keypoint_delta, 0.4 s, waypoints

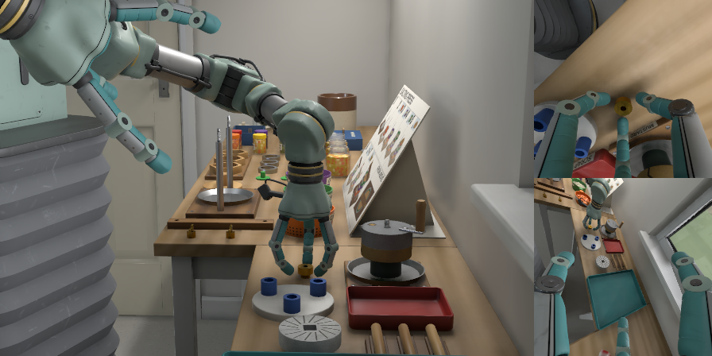R -108 78 719, 61 51 60, 73 -8 -68, 142, tips 0 -82 147, 71 41 147, -71 41 147. L 62 434 1217, 0 100 0, 18 0 98, 42, tips 0 29 146, 25 -15 147, -25 -15 147. Base. Camera 1277, 0 22 97, 100 1 0

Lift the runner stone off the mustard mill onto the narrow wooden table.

R500500500500500500500500500 L502472500501501506497501494t500506500i506497500m495497500 B500500500
